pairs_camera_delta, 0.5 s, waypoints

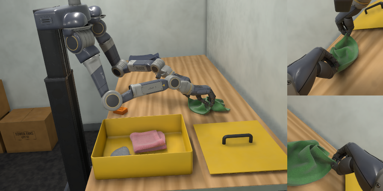R 330 38 1348, 48 79 39, 87 -50 -5, 0, tips 16 41 123, 21 55 125, 4 53 124, -12 50 122, -28 52 110. L 246 -1 1494, 36 90 24, -85 21 48, 0, tips 15 -47 121, 21 -54 125, 4 -52 124, -13 -50 122, -27 -52 109. Base. Camera 639, -8 -92 -38

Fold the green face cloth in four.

R: position x=-3 y=-7 z=-3 rotation rx=-0.3 ry=-2.9 rz=-0.6 thumb thumb_x=+1 thumb_y=+13 thumb_z=-5 index index_x=+0 index_y=-7 index_z=-2 middle middle_x=+0 middle_y=-2 middle_z=-1 ring ring_x=+0 ring_y=+0 ring_z=-1 little little_x=+0 little_y=+0 little_z=+0 | L: position x=-1 y=-8 z=-1 rotation rx=+0.0 ry=-0.3 rz=+0.6 grip=+1 thumb thumb_x=+2 thumb_y=-6 thumb_z=-3 index index_x=-1 index_y=+8 index_z=-3 middle middle_x=+0 middle_y=+1 middle_z=-1 ring ring_x=+0 ring_y=+0 ring_z=+0 little little_x=+0 little_y=-1 little_z=+0 | base forward=+0 left=+0 turn_left=+0.0
